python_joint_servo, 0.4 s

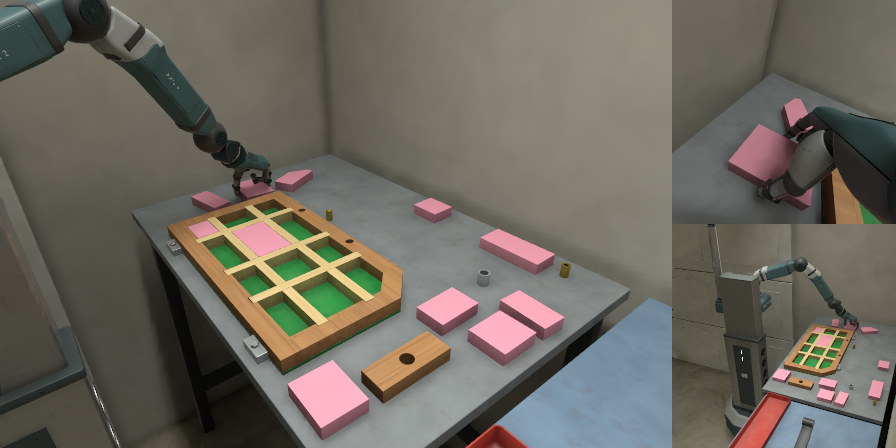R joints 70 64 83 -9 32, 327 -634 26, 36 -3 -93, -9 -100 0, 50, tips 15 2 124, 16 90 126, 6 44 70. Torso joints 745. Base. Camera -747 -164 524, 72 -50 -48, -59 -81 -5
arm.servo_j([1.216, 1.124, 1.442, -0.154, 0.566])
arm.gripper.move(0.050)
arm.move_thumb(0.015, 0.002, 0.124)
arm.move_index(0.016, 0.090, 0.126)
arm.move_middle(0.006, 0.044, 0.070)
torso.move(0.745)
base.move(0.000, 0.000, 0.000)

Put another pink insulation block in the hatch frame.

arm.servo_j([1.216, 1.095, 1.461, -0.145, 0.566])
arm.gripper.move(0.035)
arm.move_thumb(0.015, 0.008, 0.124)
arm.move_index(0.016, 0.085, 0.126)
arm.move_middle(0.006, 0.044, 0.067)
